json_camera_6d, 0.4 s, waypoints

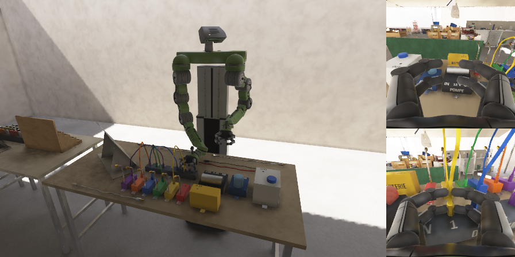R -61 247 1390, -49 36 -79, -87 -15 47, 2, tips 19 -10 129, 18 8 130, -18 12 130, -18 -13 130. L 195 86 1389, -23 44 -87, -97 -5 23, 26, tips 18 21 131, 18 -21 131, -18 -21 131, -18 21 131. Base. Camera 827, -3 -93 -38
{"right": {"position": [-0.061, 0.247, 1.390], "rotation": [-0.050, -0.920, -0.388, -0.871, -0.150, 0.468], "gripper": 0.002, "thumb": [0.019, -0.010, 0.129], "index": [0.018, 0.008, 0.130], "middle": [-0.018, 0.012, 0.130], "ring": [-0.018, -0.013, 0.130]}, "left": {"position": [0.195, 0.086, 1.389], "rotation": [-0.056, -0.898, -0.437, -0.971, -0.054, 0.234], "gripper": 0.026, "thumb": [0.018, 0.021, 0.131], "index": [0.018, -0.021, 0.131], "middle": [-0.018, -0.021, 0.131], "ring": [-0.018, 0.021, 0.131]}, "base": [0.000, 0.000, 0.000]}

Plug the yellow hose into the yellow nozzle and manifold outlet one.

{"right": {"position": [-0.041, 0.216, 1.420], "rotation": [-0.033, -0.922, -0.386, -0.875, -0.160, 0.456], "gripper": 0.019, "thumb": [0.019, -0.018, 0.130], "index": [0.018, 0.018, 0.130], "middle": [-0.018, 0.017, 0.131], "ring": [-0.018, -0.017, 0.131]}, "left": {"position": [0.195, 0.087, 1.388], "rotation": [-0.057, -0.897, -0.438, -0.971, -0.053, 0.234], "gripper": 0.026, "thumb": [0.018, 0.021, 0.131], "index": [0.018, -0.021, 0.131], "middle": [-0.018, -0.020, 0.131], "ring": [-0.018, 0.021, 0.131]}, "base": [0.000, 0.000, 0.000]}
